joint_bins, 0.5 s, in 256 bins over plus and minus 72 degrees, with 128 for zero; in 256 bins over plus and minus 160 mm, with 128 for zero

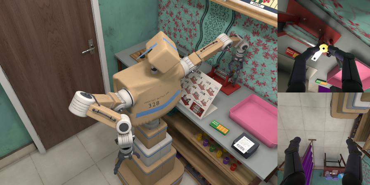R joints -13 134 16 133 -56 27 64, 274 -383 229, 0 0 -100, 0 100 0, 126, tips 0 -74 146, 0 74 147. L joints -23 115 -83 52 33 57 -24, 87 796 163, -1 -1 -100, 82 57 -1, 19, tips 0 18 146, 0 -18 146. Torso joints 504. Base. Camera 813 -694 1345, -58 43 -69, 60 80 -2

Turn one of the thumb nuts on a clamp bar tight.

128 128 128 128 128 128 128 255 128 128 128 128 128 128 135 130 133 133 106 130 160 53 128 141 132 128 111 134 128 128 128 128
